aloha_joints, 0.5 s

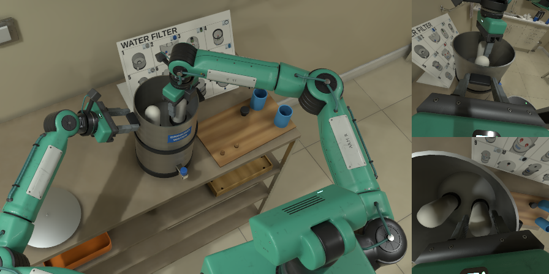R joints 101 9 -96 69 -79 90 -152, 670 19 245, 0 0 -100, 53 -85 0, 54. L joints 72 54 -66 94 127 -57 126, 646 178 275, 14 -87 -46, -99 -16 0, 50. Torso joints 638. Base. Camera -99 349 1374, 48 -27 -84, -36 -93 10
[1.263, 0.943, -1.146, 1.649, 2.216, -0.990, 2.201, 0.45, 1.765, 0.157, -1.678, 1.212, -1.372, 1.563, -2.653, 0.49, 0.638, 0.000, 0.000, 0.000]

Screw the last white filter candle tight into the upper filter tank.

[1.265, 0.943, -1.148, 1.651, 2.212, -0.985, 2.209, 0.36, 1.765, 0.157, -1.679, 1.210, -1.371, 1.566, -2.652, 0.03, 0.638, 0.000, 0.000, 0.000]
